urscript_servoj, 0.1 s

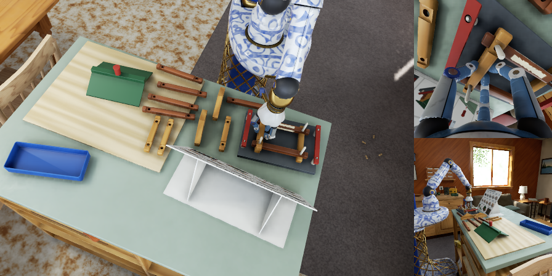R joints -6 33 -8 112 3 35 -82, 486 -15 55, -1 -5 -100, 18 98 -5, 19, tips 0 -17 150, 13 12 146, -12 12 146. Torso joints 572. Base. Camera 1101 -265 1022, -51 5 -86, -3 100 7
servoj([-0.1059, 0.5757, -0.1376, 1.9589, 0.0473, 0.6194, -1.4343])
rq_move(221)
set_thumb([0.000, -0.017, 0.150])
set_index([0.013, 0.012, 0.146])
set_middle([-0.012, 0.012, 0.146])
set_torso([0.572])
set_base([0.000, 0.000, 0.0000])

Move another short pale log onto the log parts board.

servoj([-0.1104, 0.5771, -0.1372, 1.9452, 0.0468, 0.6305, -1.4290])
rq_move(249)
set_thumb([0.000, 0.009, 0.136])
set_index([0.008, -0.004, 0.141])
set_middle([-0.008, -0.005, 0.140])
set_base([0.000, 0.000, 0.0001])
